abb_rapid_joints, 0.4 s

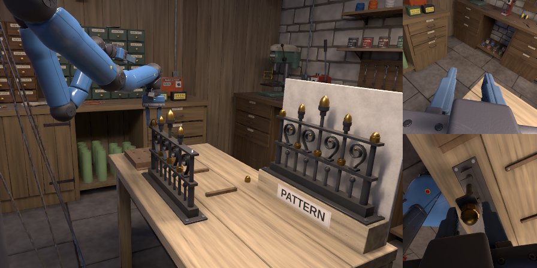R joints -45 51 47 0 -97 -32, 524 225 263, 0 1 -100, 97 -24 0, 37. L joints 34 9 141 -1 -77 0, 493 496 525, 79 54 -29, 57 -82 0, 40. Torso joints 780. Base. Camera 76 -1082 573, 45 85 -25, 89 -46 3
T_ROB_R: MoveAbsJ [-44.7,50.7,46.6,0.1,-96.9,-31.5], vmax, fine, tool0;
T_ROB_R: g_MoveTo 37.3;
T_ROB_L: MoveAbsJ [33.9,9.4,140.9,-0.7,-77.0,0.3], vmax, fine, tool0;
T_ROB_L: g_MoveTo 40.2;
Set_torso [779.9];
Set_base [0.0,0.0,0.0];

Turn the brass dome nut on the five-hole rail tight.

T_ROB_R: MoveAbsJ [-44.9,51.1,45.9,-0.1,-96.9,-79.6], vmax, fine, tool0;
Set_base [-0.1,0.0,0.0];
